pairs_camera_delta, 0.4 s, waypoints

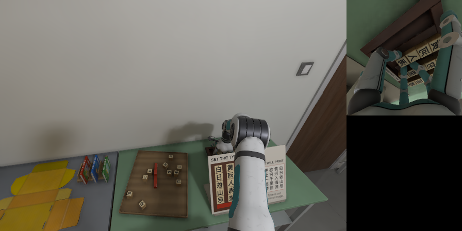R 315 267 1051, 0 81 59, 99 -9 11, 28, tips 0 -23 147, 101 -33 138, 12 19 146, -13 17 146, -102 -33 138. Base. Camera 876, 0 -81 -58

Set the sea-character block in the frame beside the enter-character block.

position x=-1 y=-11 z=-8 grip=+4 thumb thumb_x=+0 thumb_y=-1 thumb_z=+0 index index_x=+0 index_y=+0 index_z=+0 middle middle_x=+2 middle_y=+1 middle_z=+0 ring ring_x=-2 ring_y=+3 ring_z=+0 little little_x=+0 little_y=+0 little_z=+0 | base forward=+0 left=+0 turn_left=+0.0
